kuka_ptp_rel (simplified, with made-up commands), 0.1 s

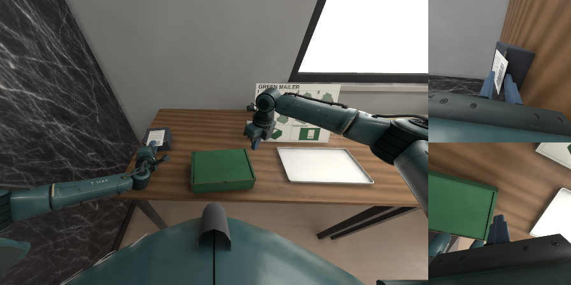R joints 79 35 -85 87 81 -88 19, 512 -166 136, 0 0 -100, 53 -85 -1, 0. L joints 48 52 -89 99 -34 -60 24, 572 282 81, 97 13 -21, -21 -3 -98, 21. Torso joints 413. Base. Head 0 45. Camera 111 0 564, 71 0 -71, 0 -100 0

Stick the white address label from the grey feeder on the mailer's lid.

R: GRIP(3.5)
L: GRIP(1.8)
